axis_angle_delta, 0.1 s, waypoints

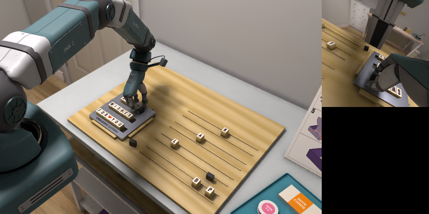R 529 144 847, 7 -28 -96, -100 3 -8, 10, tips 15 29 125, 15 64 125, 7 44 68. Base. Camera -41 -484 1627, 54 50 -68, 67 -74 -1

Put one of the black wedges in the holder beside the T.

position: -0.1 0.0 0.0; rotation: -0.02 -0.99 0.12 0.2; gripper: 1.7; thumb: 0.0 -0.6 0.0; index: 0.0 0.6 0.0; middle: 0.0 0.0 0.0
base: 0.0 0.0 -0.1
